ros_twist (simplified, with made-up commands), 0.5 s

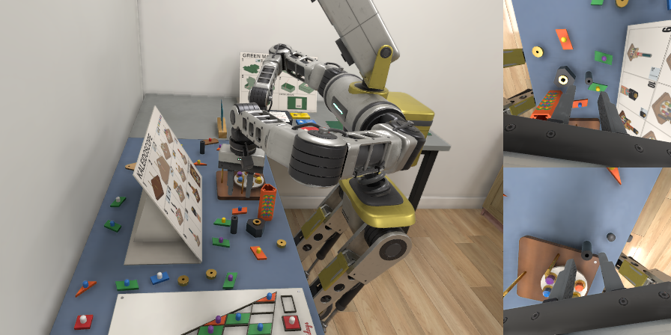R 293 -235 83, 0 0 -100, -86 -51 0, 35. L 380 114 152, 0 0 -100, 97 -22 0, 35. Base. Camera 489 899 675, -15 -86 -49, -99 12 9

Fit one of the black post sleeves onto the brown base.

right_twist: {linear: {x: 0.002, y: 0.000, z: -0.040}, angular: {x: 0.00, y: 0.00, z: 0.00}}
right_gripper: {position: 0.035}
left_twist: {linear: {x: 0.000, y: 0.000, z: 0.000}, angular: {x: 0.00, y: 0.00, z: 0.00}}
left_gripper: {position: 0.035}
cmd_vel: {linear: {x: 0.000, y: 0.000}, angular: {z: 0.000}}
